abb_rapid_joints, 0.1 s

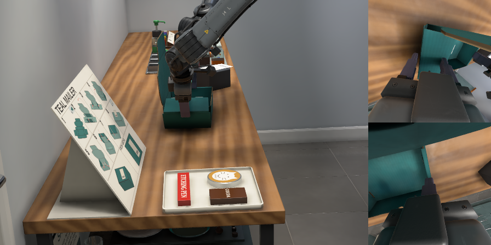R joints -6 27 -80 97 24 -77 52, 98 -90 87, 4 -15 -99, 11 -98 16, 0. L joints -45 1 11 97 -52 -38 39, 77 157 85, 6 -49 -87, 11 -86 50, 60. Torso joints 738. Base. Camera -267 1851 607, 19 -93 -32, -98 -19 -5
T_ROB_R: MoveAbsJ [-5.8,26.7,-80.3,97.1,24.0,-77.2,52.2], vmax, fine, tool0;
T_ROB_R: g_MoveTo 0.0;
T_ROB_L: MoveAbsJ [-45.3,1.0,10.8,96.8,-52.1,-38.5,38.6], vmax, fine, tool0;
T_ROB_L: g_MoveTo 59.7;
Set_torso [738.3];
Set_base [0.0,0.0,0.0];

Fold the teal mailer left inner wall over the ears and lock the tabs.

T_ROB_R: MoveAbsJ [-5.9,26.5,-80.4,95.5,24.0,-75.2,52.5], vmax, fine, tool0;
T_ROB_L: MoveAbsJ [-45.2,-1.3,6.6,96.3,-44.7,-40.6,34.3], vmax, fine, tool0;
T_ROB_L: g_MoveTo 59.8;
Set_torso [737.3];
Set_base [0.0,0.2,0.0];
